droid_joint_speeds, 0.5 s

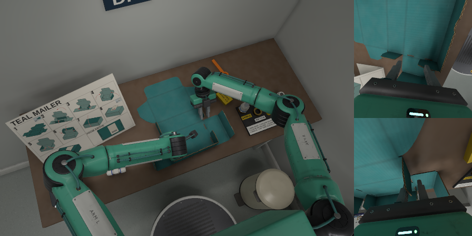R joints 70 25 -91 62 99 -99 37, 592 -197 43, -56 1 -83, 0 -100 -1, 24. L joints 87 20 -114 111 61 -70 11, 504 23 92, 27 0 -96, -96 0 -27, 62. Torso joints 701. Base. Camera 270 161 1163, 30 -19 -94, -36 -93 8

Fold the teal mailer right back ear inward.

[-0.01, -0.21, 0.00, -0.44, -0.02, -0.09, -0.24, 0.78, 0.00, 0.00, 0.00, 0.00, 0.00, 0.00, 0.00, 0.43, 0.000, 0.000, 0.000, 0.000]
